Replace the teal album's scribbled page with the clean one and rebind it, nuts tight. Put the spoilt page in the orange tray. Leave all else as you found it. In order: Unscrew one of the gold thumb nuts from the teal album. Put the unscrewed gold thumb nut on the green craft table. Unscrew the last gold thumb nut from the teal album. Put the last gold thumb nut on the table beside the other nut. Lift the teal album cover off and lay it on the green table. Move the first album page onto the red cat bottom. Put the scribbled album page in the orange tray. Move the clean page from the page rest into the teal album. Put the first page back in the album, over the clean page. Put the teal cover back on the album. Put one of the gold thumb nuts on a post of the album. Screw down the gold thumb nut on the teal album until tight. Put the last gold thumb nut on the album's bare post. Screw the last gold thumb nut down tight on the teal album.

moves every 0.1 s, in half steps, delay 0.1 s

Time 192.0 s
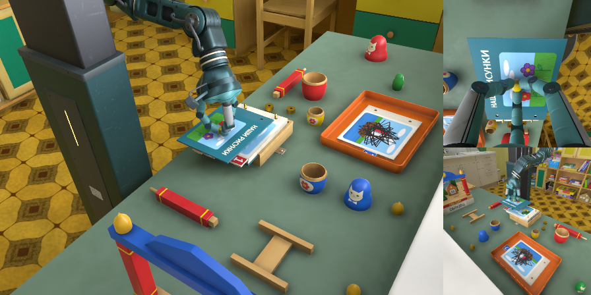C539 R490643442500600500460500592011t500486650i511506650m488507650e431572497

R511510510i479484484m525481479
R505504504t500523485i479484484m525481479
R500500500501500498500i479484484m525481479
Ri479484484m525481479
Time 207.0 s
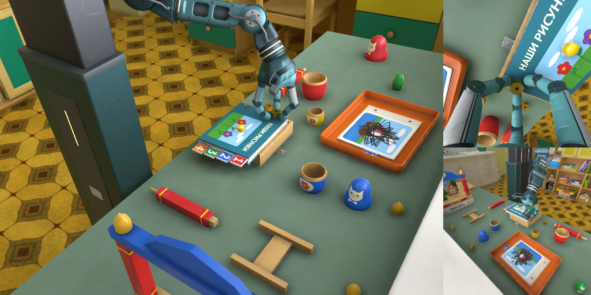C539 R523651469499600500419499559027t500478653i519511653m481511653e448573488

R499498497501488498500t500509496i489494495m510494495
R496500498502532501500t500513493i483490490m518490489
R498500499499564502500t500511495i487492493m515492492
R500498500499584502500
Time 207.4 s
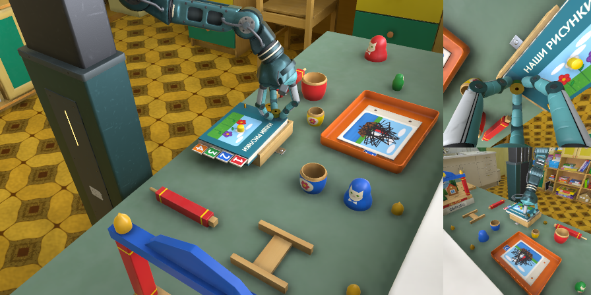C539 R523651468499600501416499555020t500482652i515509651m484509652e448573488

R500498500498598499500
R500498500498608499500t500512494i486492492m515491491
R502498501498614499500t500513494i484491491m517490490
R502498501500618500500t500515492i482490489m519489488
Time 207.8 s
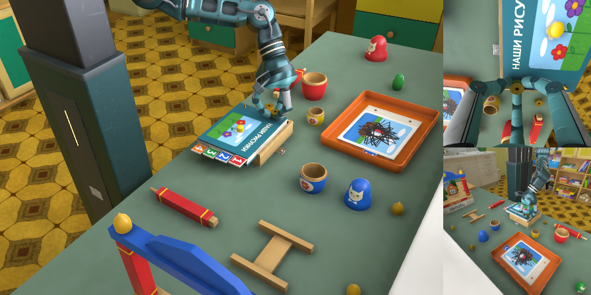C539 R523651468500600500462500593020t500482652i515509651m484509652e454572489

R502498501500618500500
R502498501502618501500
R502496501502618501500
R502496501502618501500
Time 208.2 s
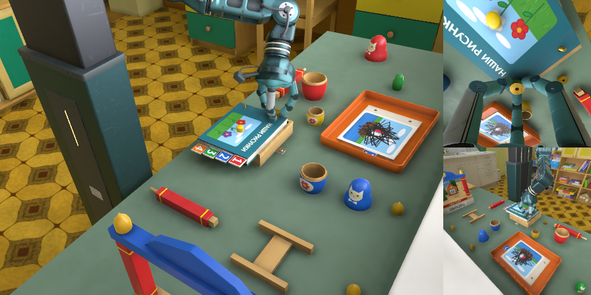C539 R523651468501600500552500585019t500482651i515509651m484509651e473567487

R502498501502620501500
R502498501501606503500t500510495i488493493m513492493
R502496501501568503500t500502499i497498499m503498499
R502498501500516500500t500499500i501500500m499500500
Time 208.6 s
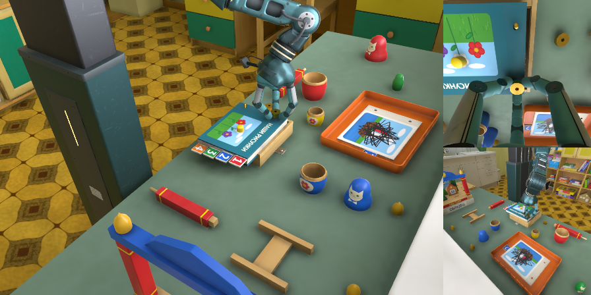C539 R523651468499600500597501525020t500482652i515509651m484509651e484561482

R500498500501452498500t500499500i501501500m499501500
R499500502501406498500t500499500i501501500m499501500
R499500502500386500500t500498500i502501500m498501500
R499500502500382500500t500496499i503502499m497502499
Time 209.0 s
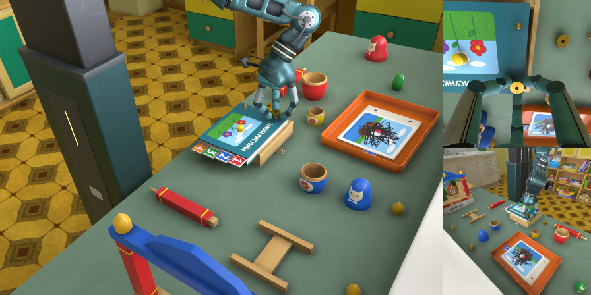C539 R524651468500600500586500551024t500479652i517510652m482510652e480563484

R498500499500382500500
R498500499500382500500t500498500i502501500m498501500
R498500499500382500500t500499501i502501501
R497500501501382498500t500499501i502501501m498501501
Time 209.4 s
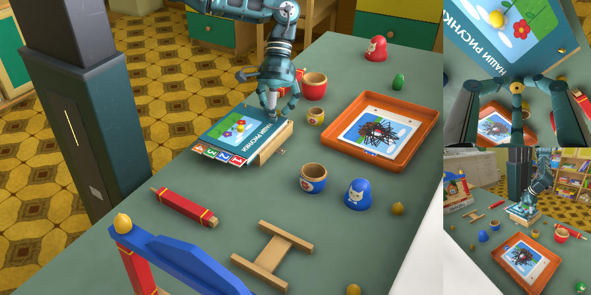C539 R524651468499600500519500598031t500476651i520512651m479512651e466569488

R497502501501384498500i502501501
R498502499501388498500t500503501i498499501m502499501
R498500499501400498500t500504500i497498500m503498500
R500500500501412498500t500505500i496498500m504498500
